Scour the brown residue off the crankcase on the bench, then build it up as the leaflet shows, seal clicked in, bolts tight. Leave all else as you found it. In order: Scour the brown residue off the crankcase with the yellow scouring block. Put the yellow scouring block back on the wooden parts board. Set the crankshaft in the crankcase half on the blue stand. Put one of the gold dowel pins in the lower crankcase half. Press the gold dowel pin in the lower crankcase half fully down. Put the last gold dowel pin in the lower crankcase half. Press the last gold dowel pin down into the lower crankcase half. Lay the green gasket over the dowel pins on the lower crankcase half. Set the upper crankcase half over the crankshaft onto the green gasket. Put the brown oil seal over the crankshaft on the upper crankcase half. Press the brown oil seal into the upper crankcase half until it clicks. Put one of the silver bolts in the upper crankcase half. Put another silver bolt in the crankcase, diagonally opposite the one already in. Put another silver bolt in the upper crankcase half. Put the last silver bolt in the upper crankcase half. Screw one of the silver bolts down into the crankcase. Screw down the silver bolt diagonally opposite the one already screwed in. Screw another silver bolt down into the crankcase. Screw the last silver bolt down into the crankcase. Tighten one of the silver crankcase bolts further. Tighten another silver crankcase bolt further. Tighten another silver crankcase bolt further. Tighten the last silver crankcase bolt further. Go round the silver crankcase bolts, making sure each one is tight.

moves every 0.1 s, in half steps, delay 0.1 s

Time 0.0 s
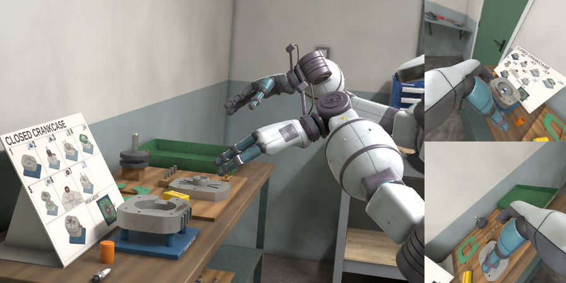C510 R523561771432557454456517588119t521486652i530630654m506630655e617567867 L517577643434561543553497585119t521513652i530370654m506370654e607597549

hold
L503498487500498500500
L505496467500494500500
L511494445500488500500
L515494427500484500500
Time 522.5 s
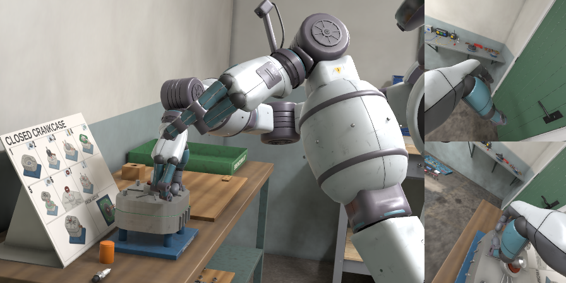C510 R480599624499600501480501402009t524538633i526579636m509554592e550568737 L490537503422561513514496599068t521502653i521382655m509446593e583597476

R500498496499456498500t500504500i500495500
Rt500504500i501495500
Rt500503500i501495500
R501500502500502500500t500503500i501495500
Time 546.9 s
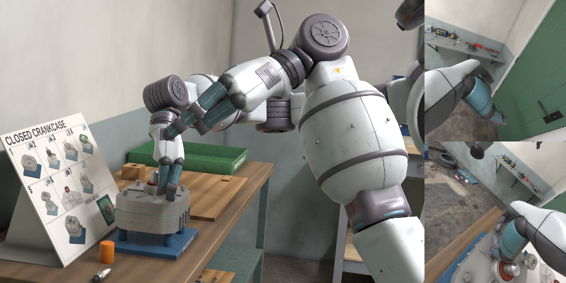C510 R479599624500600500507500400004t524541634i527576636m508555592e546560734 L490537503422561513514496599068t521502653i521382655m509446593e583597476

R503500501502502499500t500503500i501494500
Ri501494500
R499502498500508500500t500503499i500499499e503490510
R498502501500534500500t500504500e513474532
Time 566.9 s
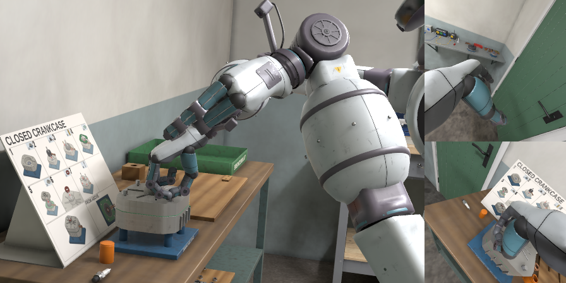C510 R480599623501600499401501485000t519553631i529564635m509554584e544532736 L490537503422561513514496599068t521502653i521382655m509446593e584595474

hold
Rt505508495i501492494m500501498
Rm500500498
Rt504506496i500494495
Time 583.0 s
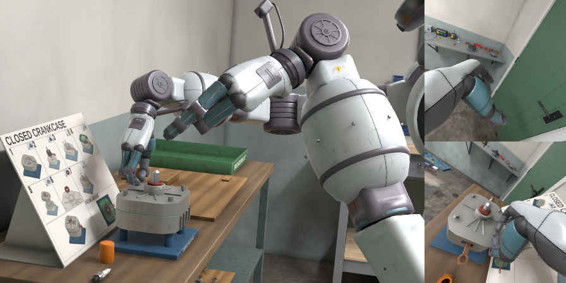C510 R458599656499600500480500402008t524538633i526579635m508554593e552562742 L490537503422561513514496599068t521502653i521382655m509446593e584595474

Rt500504500i501495500
Rt500504500i501495500
Rt500503500i500495500
Rt500503500i500495500
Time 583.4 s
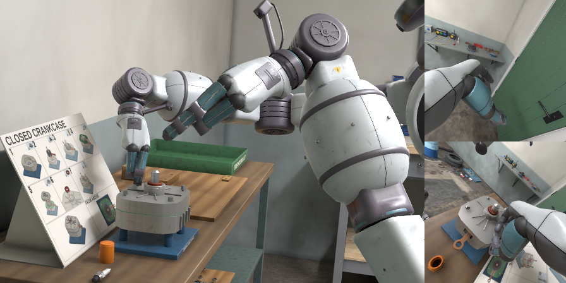C510 R458599655499600500512500401003t524541633i527574635m508554593e546561734 L490537503422561513514496599068t521502653i521382655m509446593e584595474

R499502498502504499500t499503500i500495500
R498502501500530500500t500504500i500500499
R499502503500566500500t500504500
R501500506497588499500t501504498i501496498m500500499e550500573
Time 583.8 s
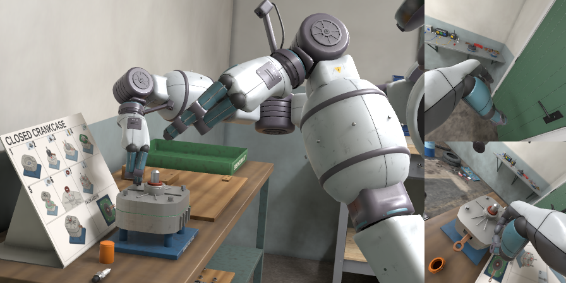C510 R457599655499600501504501400000t524544634i527570636m508554593e547561736 L490537503422561513514496599068t521502653i521382655m509446593e584595474

R502500503498590501500t501508495i502489495m501500496
R501500502498586501500t502513492i503484492
R503502501498584501500m500500496e534522532
R503500501498584501500i503484492m500500496e525538516
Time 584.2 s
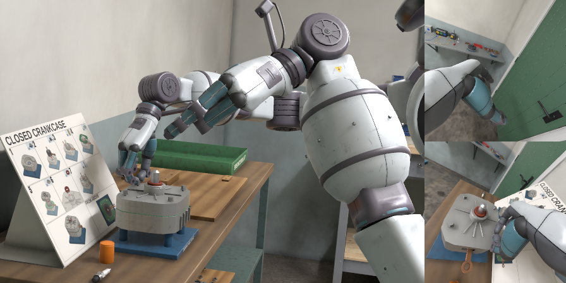C510 R457599656500600501446501416000t524546632i527571635m509554590e556560748 L490537503422561513514496599068t521502653i521382655m509446593e584596474

R503500501498586501500m500500496
R503502501501588502500m500500496
R503502498501590502500i501485491m500500496
R503502498501592502500
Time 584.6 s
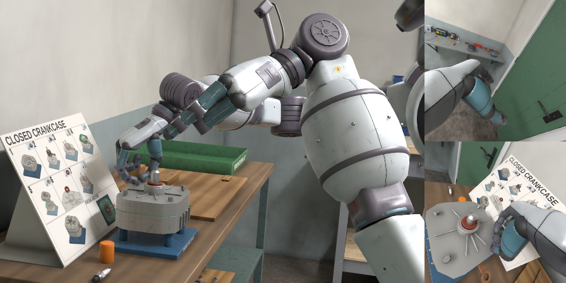C510 R458599656501600499411500454000t525546633i530570636m509554585e558564750 L490537503422561513514496599068t521502653i521382655m509446593e584596474

R503502498500602500500m500500496
R502502499502602499500e452506435
R501502497502568499500
R499502498504528500500m500502498
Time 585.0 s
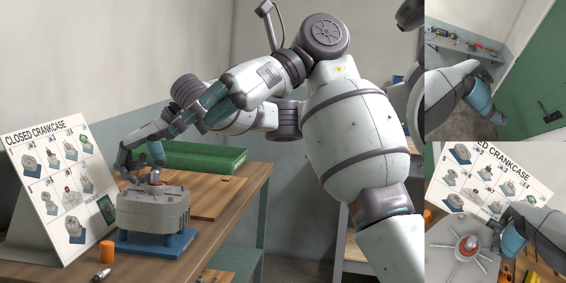C510 R459599656500600498404500527000t524545633i527569636m509554580e552567741 L490537503422561513513496599068t521502653i521382655m509446593e584595474

hold
R497502499502500499500
Rt503513494
Rt501506497i501493496
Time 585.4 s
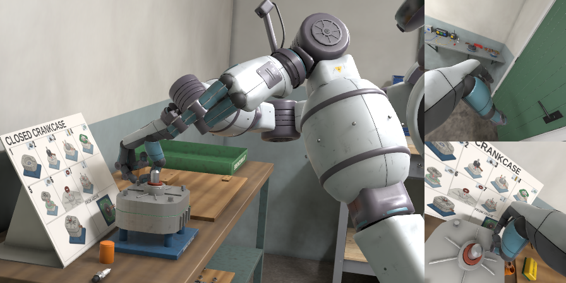C510 R459599656499600500408499539000t524545633i527569636m509556578e550567738 L490537503422561513514496599068t521502653i521382655m509446593e583595474

Rt499500500i500500501
R498502501500502500500t500499500i500501500
R500502500t500499500
R500502500502502499500t501499500i500502500
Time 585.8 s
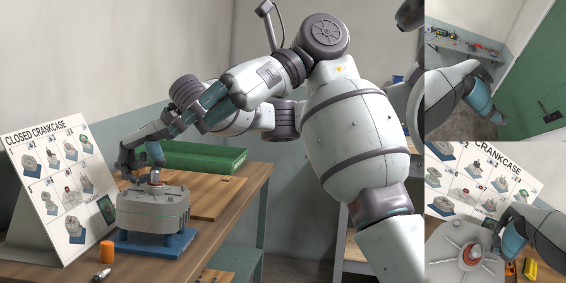C510 R459599656499600500408499539000t523544633i527570636m509556578e550567738 L490537503422561513514496599068t521502653i521382655m509446593e584596474

Rt501498500i500502500
R497500499500478500500t500494500i499507499m500499502
R497500499500438500500t500491501i499508499m500499507e530492545
R498500501500410500500t500494501
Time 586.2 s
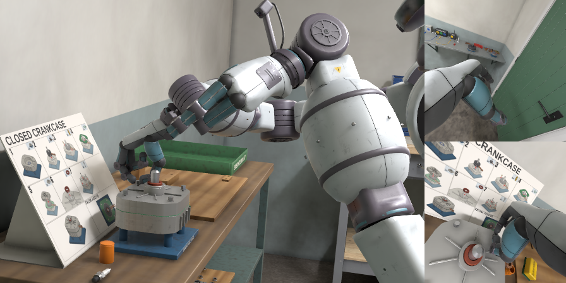C510 R458599656499600500407499536002t524542633i527573636m509556579e551567739 L490537503422561513514496599068t521502653i521382655m509446593e584596474

R499498503500400500500t500498500m500500507
R498500501497402499500t500502500m500500507e533488543
R496498497497408499500m500500506e520474532
R496498497496414500500m500500505
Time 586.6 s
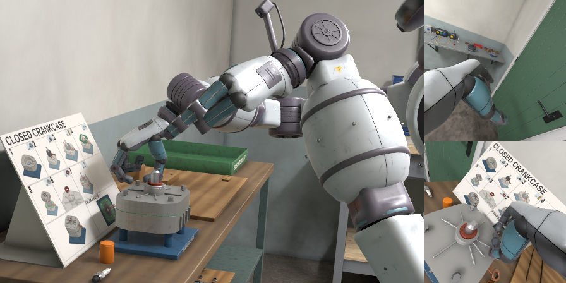C510 R458599656500600502402500480011t524536633i526579635m509555587e557564749 L490537503422561513514496599068t521502653i521382655m509446593e584596474

R499500498497416499500
R497500499497416499500
R497498499498414501500
R498500497497412499500
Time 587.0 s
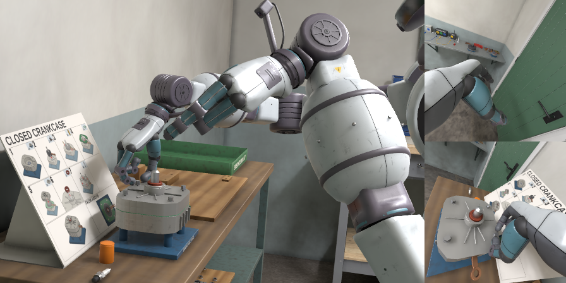C510 R458599656500600501436501423009t524538633i526579635m509555593e557562749 L490537503422561513514496599068t521502653i521382655m509446593e584596474

R500500496499410498500e456498442
R499500494499404498500
R500498496500420500500t500502500i500497500
Rt500504500i500495500
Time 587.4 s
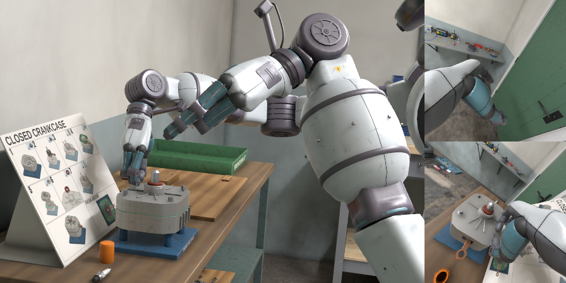C510 R458599656499600500493500400009t524538633i526579635m509555593e549563738 L490537503422561513513496599068t521502653i521382655m509446593e584595474

hold
Rt500503500i500495500
Rt500503500i500495500
Ri500495500
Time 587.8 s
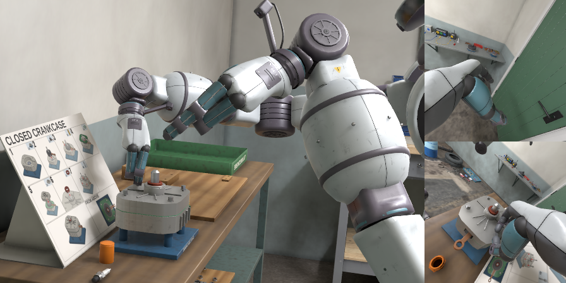C510 R458599655499600500511500401003t524541633i527575635m509555593e546562734 L490537503422561513514496599068t521502653i521382655m509446593e584595474

R497502499500522500500t500503500i500499500
R498502501500560500500t500504500i500501500e534504552
R501500506499586498500t500500499i500499499
R503498505498592501500t501505497i501493497m500499498
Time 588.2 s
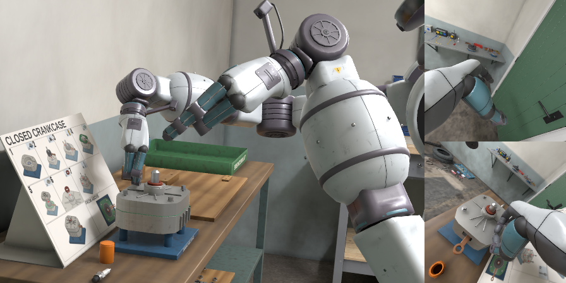C510 R457599655500600501493501400000t524544634i527572636m509555593e549563738 L490537503422561513514496599068t521502653i521382655m509446593e584596474

R504500503498588501500t502509494i503486493m500499496
R501500502498584501500t502513493i503484491
R501500502498584501500i503485492m500500496e525504529
R504502503499584503500t503513494m500500496
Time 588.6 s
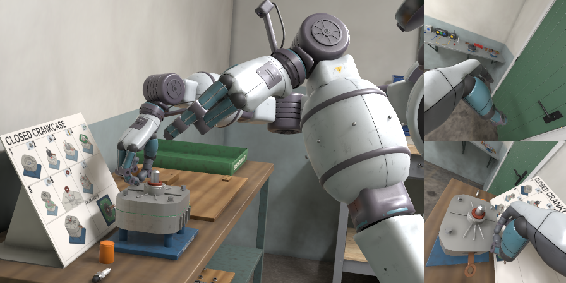C510 R458599656501600501437501422000t523545632i527570635m509554589e557562749 L490537503422561513514496599068t521502653i521382655m509446593e584596474

R504502503499584503500t503514494m500500496
R504502500498586501500m500500496
R504502500500590500500m500500496
R503504498500598500500e467504457
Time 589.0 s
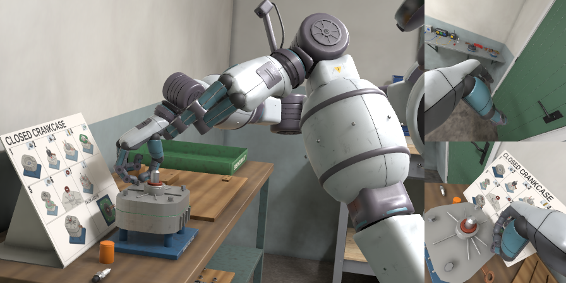C510 R458599656500600500404500471000t523546632i529569636m509554585e558563750 L490537503422561513514496599068t521502653i521382655m509446593e584596474

R503504498502606499500t503512494m500500497
R502504499503582501500t502505497i500494497m500500499
R499504498503540501500t500500499i500501500m500500502
R499504498502512499500t500499500
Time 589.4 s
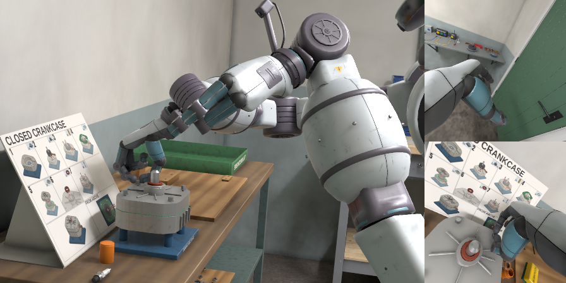C510 R459599656500600499406500535000t523545633i529569636m509554581e551564740 L490537503422561513513496599068t521502653i521382655m509446593e584595474

Ri500502500
R500502500t501499500i500502500
Rt501498500i500503500
R497502499500474500500t501494501i500507500m500500501e513492523
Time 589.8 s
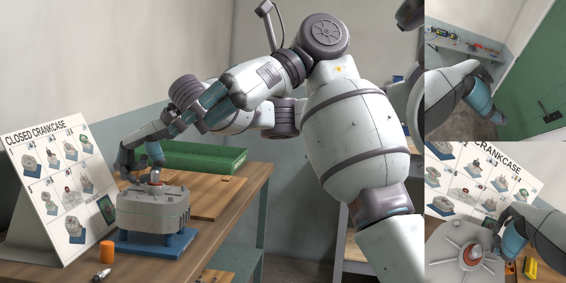C510 R459599656500600500408500540000t522544632i529571635m509554584e550565738 L490537503422561513514496599068t521502653i521382655m509446593e584595474

R497500499500436500500t501491501i498507500m500500505
R497498504500408500500t501493501m500500507
R499498503498400501500t501498500i498502500m500500507e542492555
R498500501498402501500i498501500e532478546
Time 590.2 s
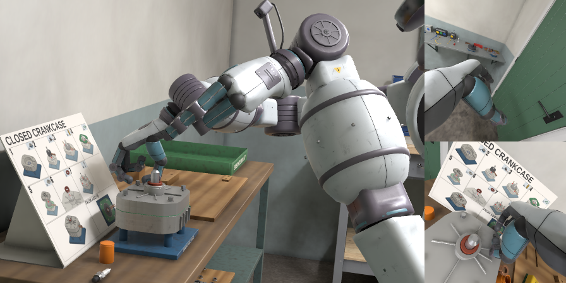C510 R458599656501600501400501505009t524536633i528578635m509554588e554563745 L490537503422561513514496599068t521502653i521382655m509446593e584596474

R496498497497410502500
R496498497496414500500m500500501e508488514
R497500499497418499500
R497498499497418499500
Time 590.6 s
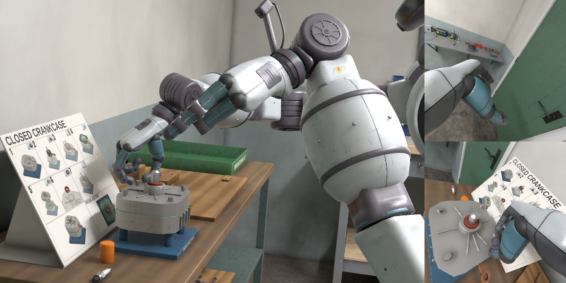C510 R458599656500600501413500450009t524537633i526579635m509554592e558560751 L490537503422561513514496599068t521502653i521382655m509446593e584596474

R498500497497416499500
R498500497497414499500
R500500496500410500500
R500500496500406500500e446494427
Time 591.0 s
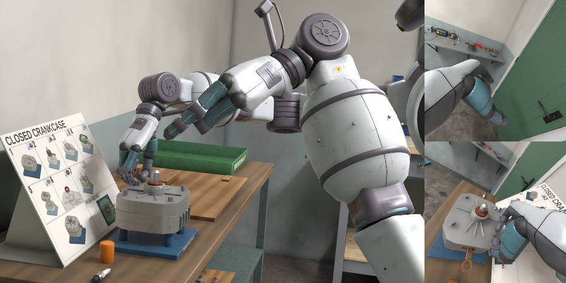C510 R458599656499600500462500408009t524537633i526579635m509554592e554562745 L490537503422561513514496599068t521502653i521382655m509446593e584595474

R500498496499422498500t500503501i501496500
R499498498501458497500t500505501i501495500
Rt500504500i501495500
R501500502502500499500t500504500i501495500
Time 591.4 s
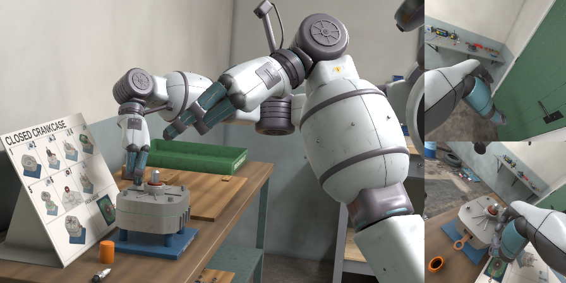C510 R458599655499600499512500401005t524540634i527576636m509554592e546561734 L490537503422561513513496599068t521502653i521382655m509446593e584595474

R502500499500502500500i500495500
R499500498500502500500t500503500i500495500
R498500501500524500500t500503500i499500500
R499502503500560500500t500504500
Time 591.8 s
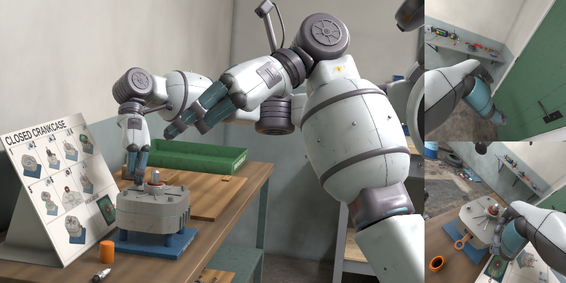C510 R458599655500600500511500401000t524543634i527571636m509554592e546561734 L490537503422561513514496599068t521502653i521382655m509446593e584595474

R501502506500586500500t500502498i501496498e550500573
R503500505498590501500t501507496i502490495m500500497
R502500503498586501500t502512494i503484492m500499496
R503502501498584501500t502512494i503484491e535516538
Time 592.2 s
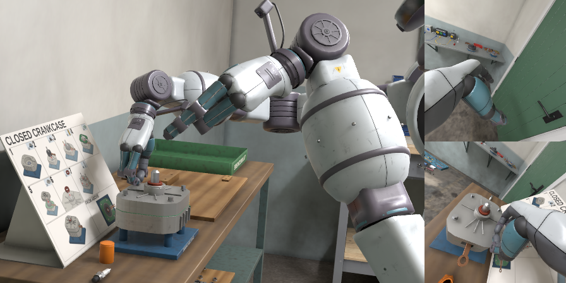C510 R457599656500600501462501407000t524546632i527571636m509554592e553560745 L490537503421561513514496599068t521502653i521382655m509446593e584596474

R503502501498586501500i503484491m500500496e527536519
R503502501498586501500t501513494m500500496
R504502500499586503500m500500496
R504502500501588502500t502513493m500500496
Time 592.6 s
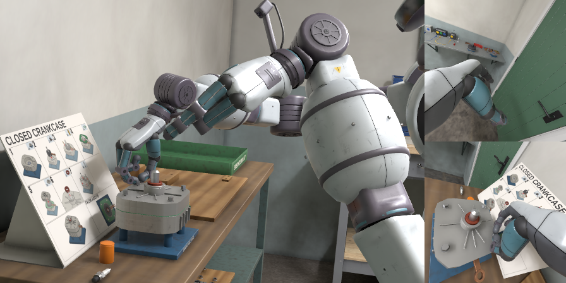C510 R458599656501600500417500445000t524546633i533569636m509554586e559564750 L490537503422561513514496599068t521502653i521382655m509446593e584596474

R503504501503592501500
R502504499502600499500t504513493i496486491m500500496
R502504499502606499500e453510432
R500502500503576501500
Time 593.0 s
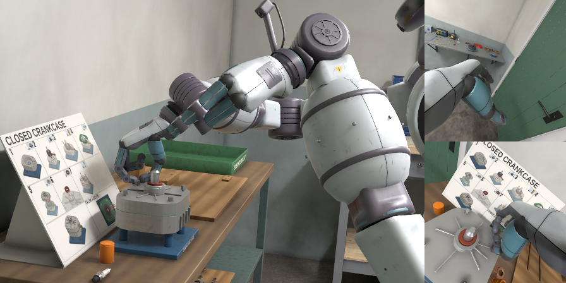C510 R458599656500600499400500506000t524546633i533569636m509554582e555566745 L490537503422561513514496599068t521502653i521382655m509446593e584595474

R501504502503536501500t504514493m500502498
hold
hold
hold
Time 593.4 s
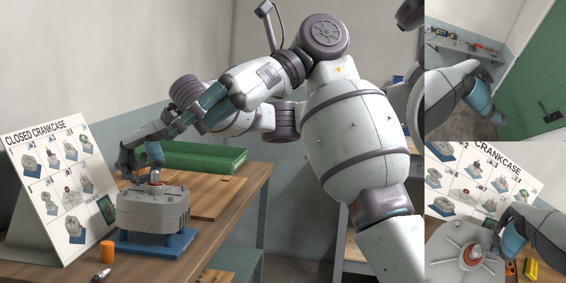C510 R459599656499600499408499539000t525544633i527569636m509555579e551567738 L490537503422561513514496599068t521502653i521382655m509446593e584595474

R500500500500500500500
hold
hold
hold
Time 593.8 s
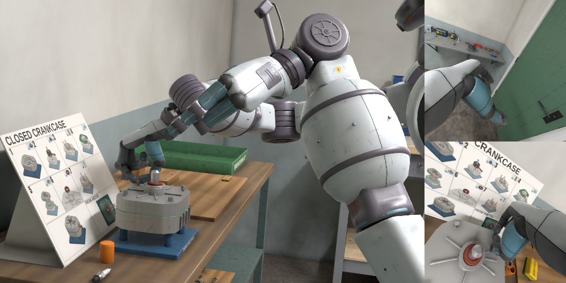C510 R459599656499600499408499539000t525544633i527569636m509555579e551567738 L490537503422561513514496599068t521502653i521382655m509446593e584596474

R500502500502500499500t502510496i502491495
R501504502t500502499i500498499
R501504502502502499500t500499500i500501500
hold
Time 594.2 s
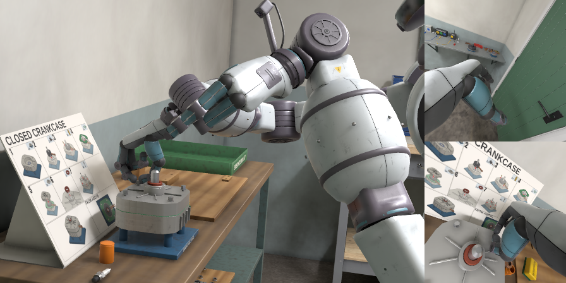C510 R459599656499600500408499539000t525544633i528569636m509555579e550567738 L490537503422561513514496599068t521502653i521382655m509446593e584595474

Rt500498500i500501500
R500502500500496500500t500498500i500501500
R498502501500462500500t500495500i499504500
R497500499500424500500t500492500i499510499m500499505e536492553
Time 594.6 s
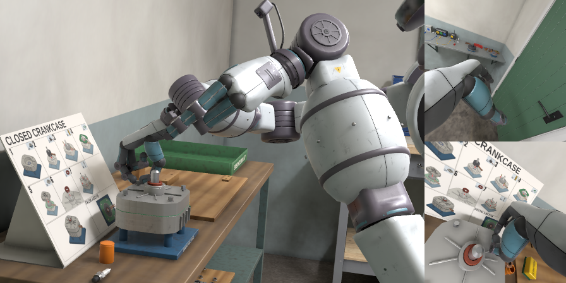C510 R459599656500600500408500539000t525543633i527570636m509555579e550567738 L490537503422561513514496599068t521502653i521382655m509446593e584596474

R499500503500404500500t499494500i498510499m500498509
R498498501498400501500t499498500i499505499m500498509
R497500499497406499500m500500508e527482540
R496498497497412499500t500502500i500499500m500501505e513474527
